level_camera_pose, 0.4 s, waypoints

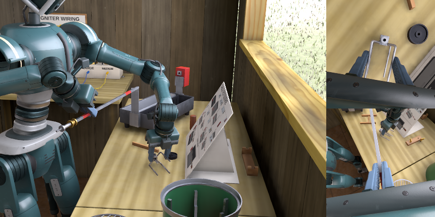R -198 392 1154, 33 70 63, 92 -9 -38, 7. L -3 656 1438, -13 94 32, 93 0 38, 51. Base. Camera 705, 1 31 95, 100 -2 0
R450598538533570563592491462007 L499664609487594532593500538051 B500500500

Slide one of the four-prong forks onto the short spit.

R450598538533570563592490462000 L499661609487594532593500538041
